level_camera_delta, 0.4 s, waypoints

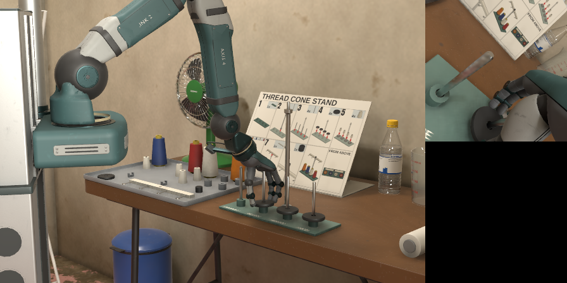R 131 450 1559, 8 99 -11, 81 0 58, 51, tips 15 12 125, 23 77 125, 7 78 126. Base. Camera 1233, 0 19 98, 100 0 0

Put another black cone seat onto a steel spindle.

R500500500500500500497t500501500i500499500m500499500 B500500500
